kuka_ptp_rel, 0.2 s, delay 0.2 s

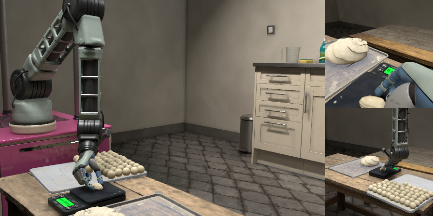R joints -8 48 -3 131 -140 49 -126, 833 -105 545, 60 16 -79, 26 -97 0, 17, tips 12 19 104, 13 59 105, 5 37 61, -8 34 55, -18 33 49. Camera 1737 -629 921, -74 65 -13, 66 75 1

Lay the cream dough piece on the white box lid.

GRIP(29.4)
